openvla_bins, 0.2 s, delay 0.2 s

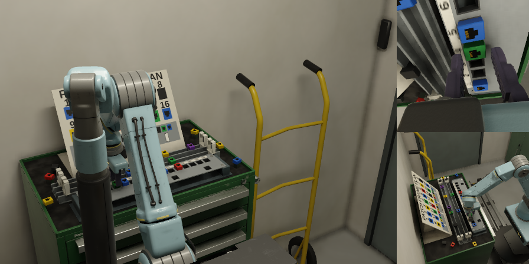R -260 136 1511, 0 89 46, 50 40 -77, 33. Base. Camera 886, 1 -89 -46

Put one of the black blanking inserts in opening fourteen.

99 110 135 143 100 101 95 128 128 128
